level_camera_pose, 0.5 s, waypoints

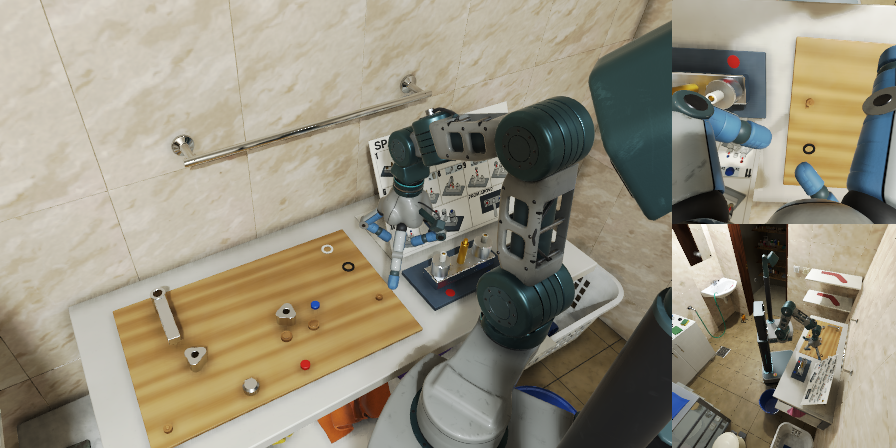R 152 779 799, 1 100 0, -98 1 22, 40, tips 0 -29 128, 124 0 138, 0 30 127, -124 0 138. Base. Camera 916, 1 67 74, 100 -2 0
R538695450501600500402501522040t500500500i500500500m500500500r500500500 B500500500

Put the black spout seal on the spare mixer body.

R511698449500600500401500514040i499500500
